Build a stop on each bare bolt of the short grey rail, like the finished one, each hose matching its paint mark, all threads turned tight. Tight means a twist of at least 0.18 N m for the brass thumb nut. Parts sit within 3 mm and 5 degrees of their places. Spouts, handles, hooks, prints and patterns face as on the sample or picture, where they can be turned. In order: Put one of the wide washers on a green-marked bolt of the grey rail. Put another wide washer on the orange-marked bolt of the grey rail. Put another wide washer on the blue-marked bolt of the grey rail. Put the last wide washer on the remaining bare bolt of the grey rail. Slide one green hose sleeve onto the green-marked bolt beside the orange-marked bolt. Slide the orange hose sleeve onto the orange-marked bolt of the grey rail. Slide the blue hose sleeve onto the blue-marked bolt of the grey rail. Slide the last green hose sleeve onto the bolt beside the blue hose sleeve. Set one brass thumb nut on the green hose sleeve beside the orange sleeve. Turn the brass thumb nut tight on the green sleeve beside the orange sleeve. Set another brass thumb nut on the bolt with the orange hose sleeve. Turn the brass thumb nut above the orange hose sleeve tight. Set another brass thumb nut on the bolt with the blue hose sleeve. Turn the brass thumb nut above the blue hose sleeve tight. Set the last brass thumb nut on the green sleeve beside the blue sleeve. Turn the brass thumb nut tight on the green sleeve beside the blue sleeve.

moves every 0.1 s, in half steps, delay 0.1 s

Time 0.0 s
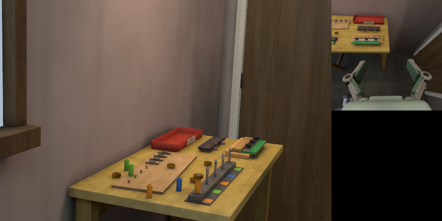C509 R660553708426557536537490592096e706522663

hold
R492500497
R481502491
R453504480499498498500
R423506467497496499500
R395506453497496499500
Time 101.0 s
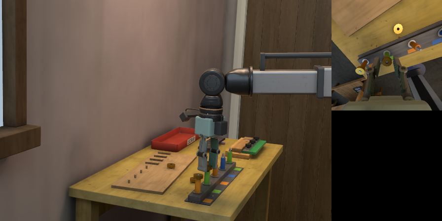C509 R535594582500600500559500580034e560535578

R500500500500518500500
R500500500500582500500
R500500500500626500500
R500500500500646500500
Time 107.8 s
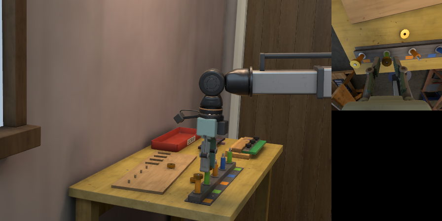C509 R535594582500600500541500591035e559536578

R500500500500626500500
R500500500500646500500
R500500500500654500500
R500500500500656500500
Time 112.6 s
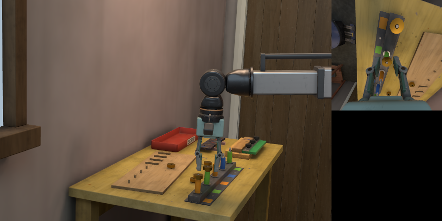C509 R535594582500600500400500499034e560536578

R500500500500344500500
R500500500500344500500
R500500500500344500500
R500500500500344500500
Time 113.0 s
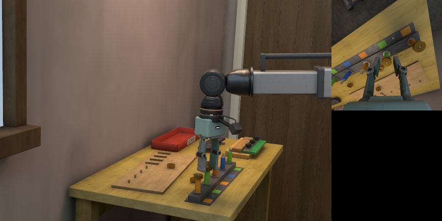C509 R535594582500600500433500425034e560536578

R500500500500344500500
R500500500500342500500
R500500500500342500500
R500500500500344500500
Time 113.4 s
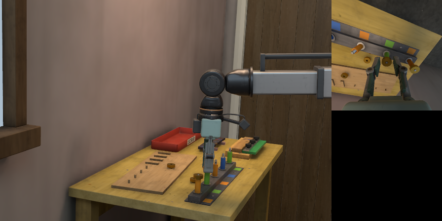C509 R535594582500600500500500400034e560536579

R500500500500344500500
R500500500501344502500
R500500500501344502500
R500500500501344502500
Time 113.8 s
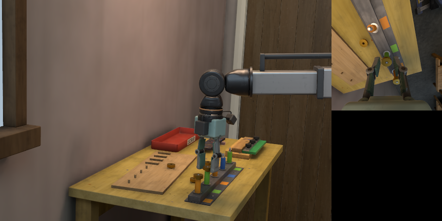C509 R535594582500600500574499433034e560536579

R500500500500344500500
R500500500500342500500
R500500500500342500500
R500500500500344500500
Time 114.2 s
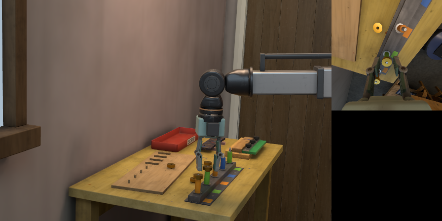C509 R535594582500600500598500521034e560536579

R500500500500344500500
R500500500500352500500
R500500500500388500500
R500500500500442500479
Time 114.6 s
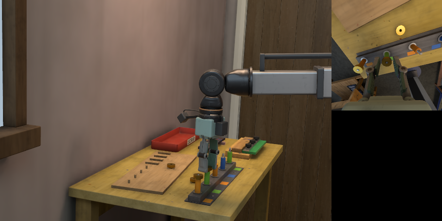C509 R535594582500600500552500585034e560536579

R500500500500518500500
R500500500500582500500
R500500500500626500500
R500500500500646500500
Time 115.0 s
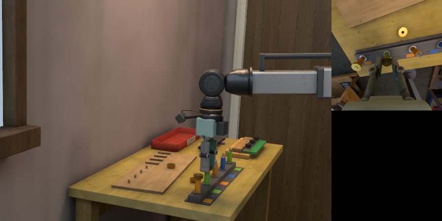C509 R535594582500600500558500582024e559536578

R500500500500654500500
R500500500500656500500
R500500500500658500500
R500500500500658500500
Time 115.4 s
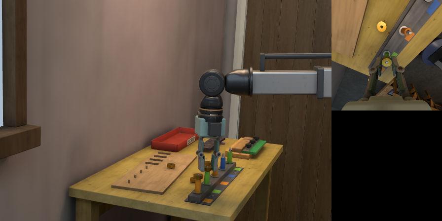C509 R535594582500600500597500525024e560536579

R500500500500658500500
R500500500500656500500
R500500500500656500500
R500500500500656500500
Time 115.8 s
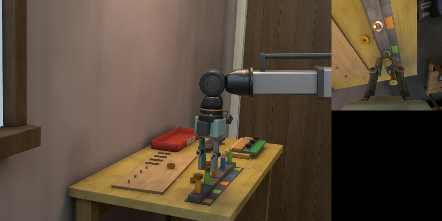C509 R535594582500600500583500444024e560536579

R500500500500658500500
R500500500499658498500
R500500500499658498500
R500500500499656498500
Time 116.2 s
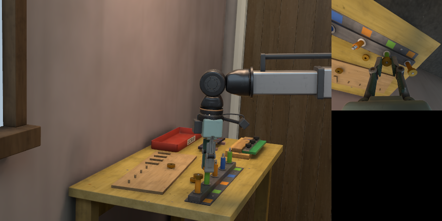C509 R535594582500600500504500400024e560536578

R500500500499656498500
R500500500500656500500
R500500500500658500500
R500500500500658500500
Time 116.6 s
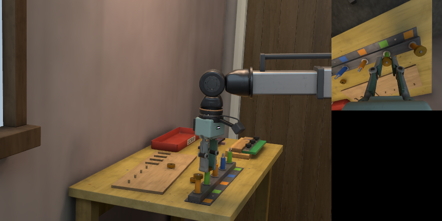C509 R535594582500600500436500423024e560536578

R500500500500658500500
R500500500500656500500
R500500500500656500500
R500500500500656500500
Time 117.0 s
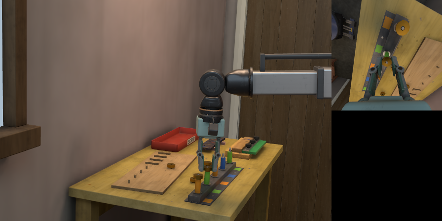C509 R535594582500600500400500506024e560536578

R500500500500658500500
R500500500500658500500
R500500500500658500500
R500500500500476500500
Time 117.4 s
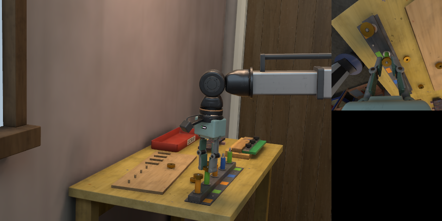C509 R535595582500600500437500577023e560536578

hold
hold
hold
hold
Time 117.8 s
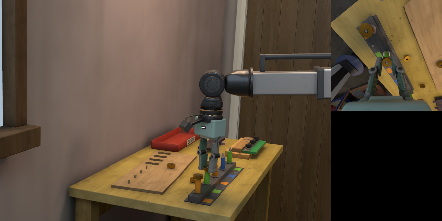C509 R535595582500600500428500569023e560536578

R500500500500502500500
R500500500500520500500
R500500500500524500500
hold
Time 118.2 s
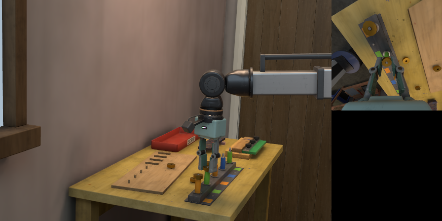C509 R535595582500600500426500567023e560536578

hold
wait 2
R500498500500504500518
hold
hold
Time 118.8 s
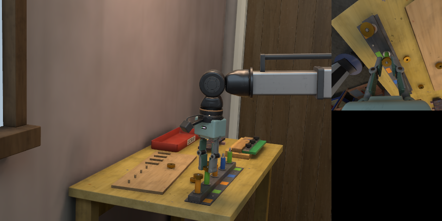C509 R535595582500600500429500571023e560536578

R500498500500504500500
hold
R500500500
hold
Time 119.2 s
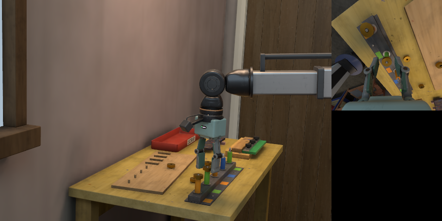C509 R535594582500600500430500571041e560536578

hold
R500500500500454500500
R500500500500408500500
R500500500500368500500
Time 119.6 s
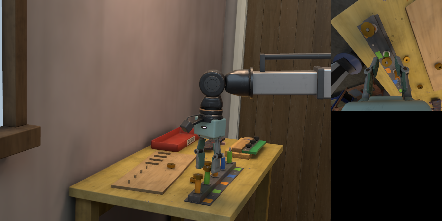C509 R535595582500600500424500565041e560536578

R500500500500352500500
R500500500500346500500
R500500500500344500500
R500500500500344500500
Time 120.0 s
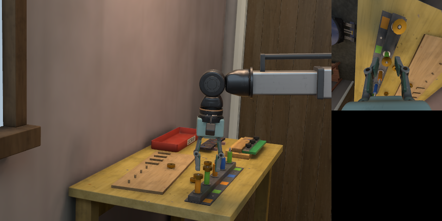C509 R535595582500600500400500494041e560536578

R500500500500344500500
R500500500500344500500
R500500500500344500500
R500500500500344500500
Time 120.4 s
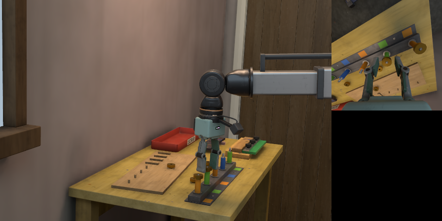C509 R535595582500600500438500422041e560536578

R500500500500344500500
R500500500500344500500
R500500500500344500500
R500500500500344500500
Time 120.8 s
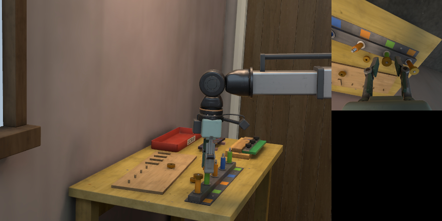C509 R535595582500600500506500400041e560536579

R500500500500344500500
R500500500500344500500
R500500500500344500500
R500500500500344500500
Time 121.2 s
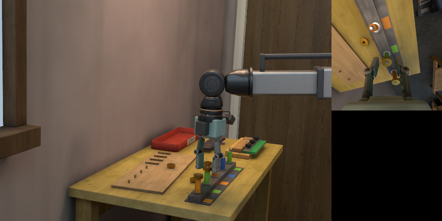C509 R535595582500600500578500437041e560536579

R500498500500350500500
R499490503501388502500
R496478506504432500500
R488466523512464503500
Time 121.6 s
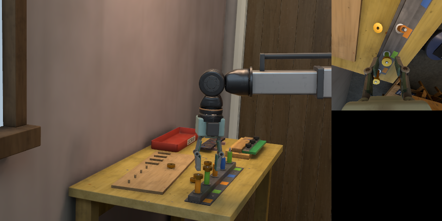C509 R535594582500600500599500511041e560536578

R480460538522478505500
R470468555531478510500
R465480562536476512500
R463494568539474513500
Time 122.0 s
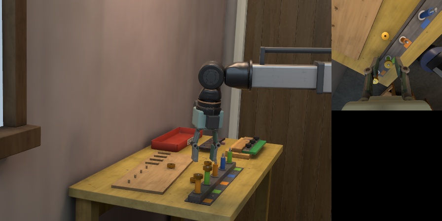C509 R532588588496599511595500530041e559531578

R463504568540474515500
R463510568539474518500
R463514568540474519500
R461516568538474520500
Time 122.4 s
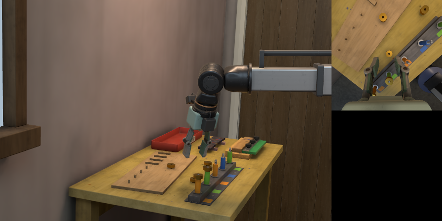C509 R526589598486594530590500543041e559533578

R461518568538474520500
R461522568537474523500
R461522568535474524500
R462522566534474526500
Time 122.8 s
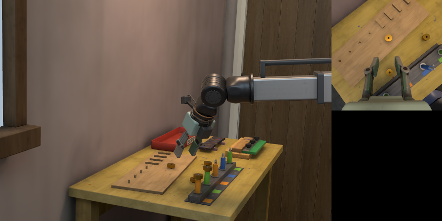C509 R521591608473586543584500554041e561540579

R462522566532474527500
R461524564532474527500
R463528563529474526500
R469528552526478523500
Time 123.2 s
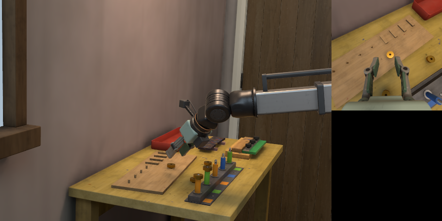C509 R514595620453570553575500566041e565550584

R476526539519482518500
R487522524512490512500
R492514512
hold
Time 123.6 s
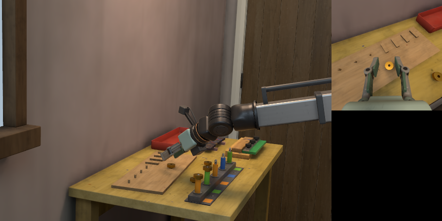C509 R510599626442560555568500573041e567560589

R498504501
R500502500
hold
hold
R505508502
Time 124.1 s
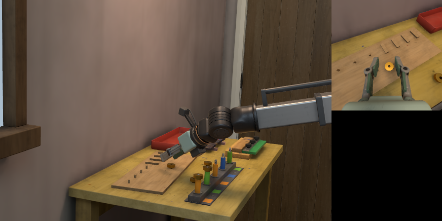C509 R510600626441559555568500573041e567561589

R509516505500502500500
R509526505
R506528504
R503524503
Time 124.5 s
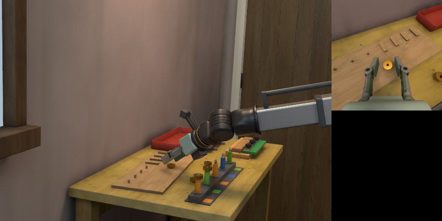C509 R511603626441559556569500573041e568563590

R503518501
hold
hold
R500502500
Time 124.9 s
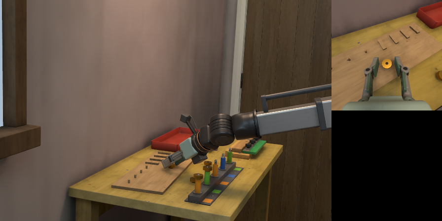C509 R511605627441559556569500572041e568566590

R500500500500500500473
hold
hold
hold
hold
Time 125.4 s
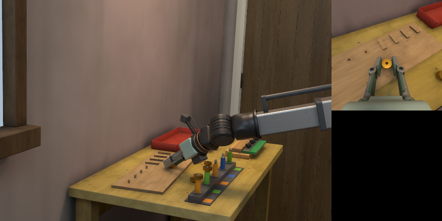C509 R511606627441559556569500572025e568566590

hold
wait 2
R502488499
R506474495500498500500
R524454480500492500500
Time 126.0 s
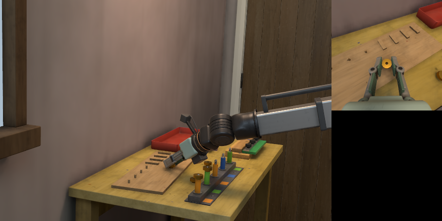C509 R511605627441559556569500572024e568566590

R547440463500484500500
R573434443500476500500
R593436429500468500500
R604444420500464500500
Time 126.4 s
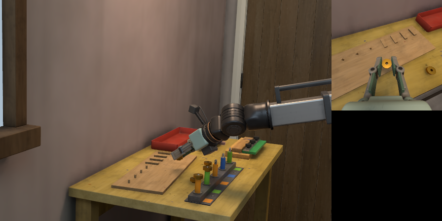C509 R519596621437559551563500578024e576558588

R608450418500462500500
R602458420500464500500
R592468427501468502500
R575482442501474502500
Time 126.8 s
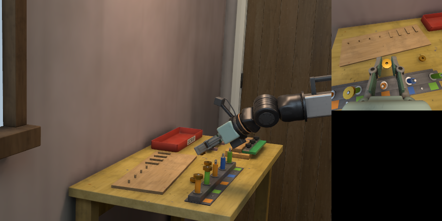C509 R535589608429559538546500589024e597551582

R555494457500480500500
R532502474
R517506488
hold
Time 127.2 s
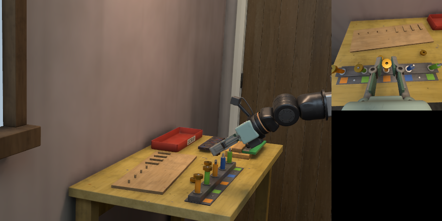C509 R544587602425559530537500593024e610549580

R502504499
hold
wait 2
R498506496
R498512495
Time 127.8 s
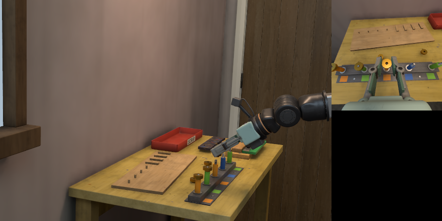C509 R544588601425559530536500593024e611549579

R496518495
R497522499
R500522500
R500518500
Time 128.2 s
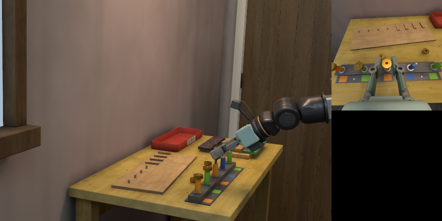C509 R544590601425559530536500593024e610551579

hold
hold
hold
R500502500500502500510
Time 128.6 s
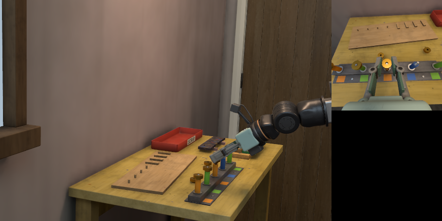C509 R543592601425559530536500593024e610553579

hold
hold
hold
R500500500498500496500
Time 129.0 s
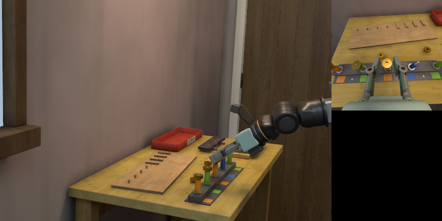C509 R543593601425559530537500593034e610553579

R500500500494500487500
R498500501489502476500
R498500501485502467500
R498502501484504459500
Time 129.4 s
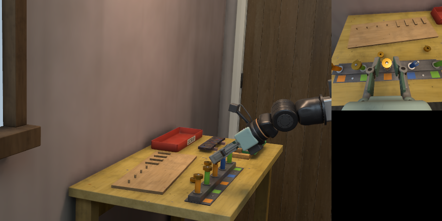C509 R544593601428563529537500593034e608551579

R498502501483502457500
R497502499482504455500
R497500499480504456500
R497500499479504454500
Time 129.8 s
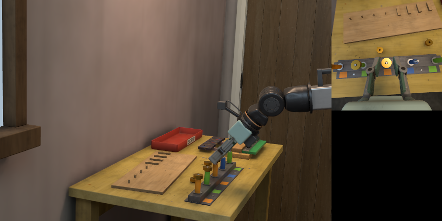C509 R543593601444579524539500592034e599544582

R498500501479504454500
R498502501479502454500
R498500501480504456500
R498502501480504456500
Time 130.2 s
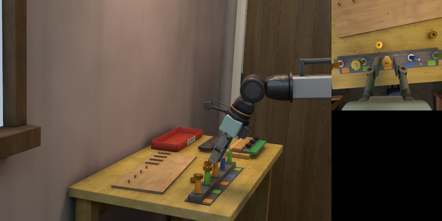C509 R543593601466593515541500591034e587538587

R498500501480504456500
R498500501481504458500
R500500500483502464500
R500500500488502473500
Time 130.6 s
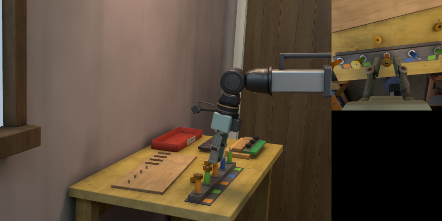C509 R543593601488599506543500590034e574535592

hold
R500500500497524493480
R500500500499568498500
R499500498500612500500
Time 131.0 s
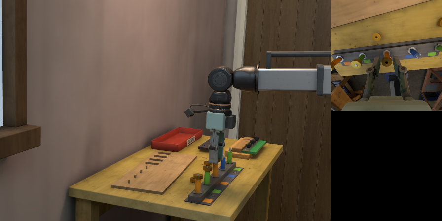C509 R543593601500600500544500590034e567535595

R500502500500640500500
R500502500500652500500
R500502500500656500500
R500502500500656500500
